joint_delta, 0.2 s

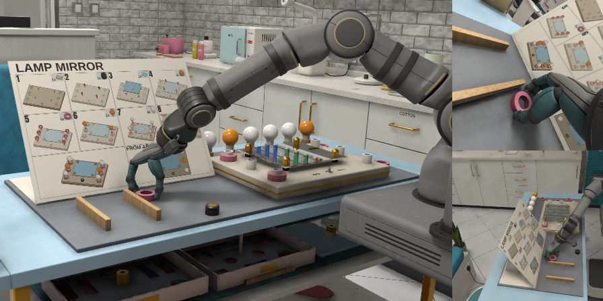R joints -41 52 15 73 -51 28 55, 460 453 860, 0 -1 -100, 85 52 0, 33, tips 12 13 104, 21 59 105, 5 58 105. Torso joints 537. Base. Camera -549 951 1234, 80 -55 -24, -56 -83 4

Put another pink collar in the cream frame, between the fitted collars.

R509485512504509512485485t501514498i498490497m500495499 B500500500
